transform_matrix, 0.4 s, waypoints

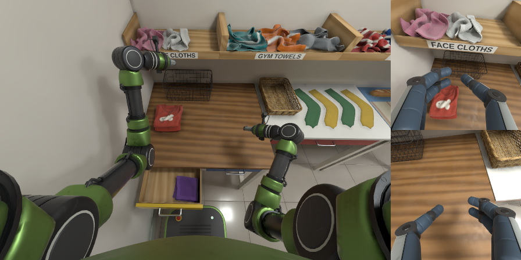R 553 -316 961, 64 -2 -77, -2 -100 0, 46, tips 0 -32 145, 12 31 147, -12 31 147. L 725 138 1234, 81 -1 -59, -2 -100 -1, 17, tips 0 18 146, 12 -17 147, -12 -16 146. Base. Head 0 57. Camera 104 -1 1639, 54 0 -84, 0 -100 0
right matrix: 0.767 -0.022 0.642 0.553 -0.015 -1.000 -0.016 -0.316 0.642 0.003 -0.767 0.961; gripper: 0.046; thumb: 0.000 -0.032 0.145; index: 0.012 0.031 0.147; middle: -0.012 0.031 0.147
left matrix: 0.586 -0.019 0.810 0.725 -0.016 -1.000 -0.012 0.138 0.810 -0.006 -0.586 1.234; gripper: 0.017; thumb: 0.000 0.018 0.146; index: 0.012 -0.017 0.147; middle: -0.012 -0.016 0.146
base: 0.000 0.000 0.000
head: 0.000 0.999

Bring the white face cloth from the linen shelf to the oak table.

right matrix: 0.767 -0.022 0.642 0.553 -0.015 -1.000 -0.016 -0.316 0.642 0.002 -0.767 0.961; index: 0.012 0.030 0.147
left matrix: 0.621 -0.034 0.783 0.818 -0.024 -0.999 -0.024 0.146 0.784 -0.004 -0.621 1.275; gripper: 0.018; middle: -0.012 -0.017 0.147
head: 0.000 0.998
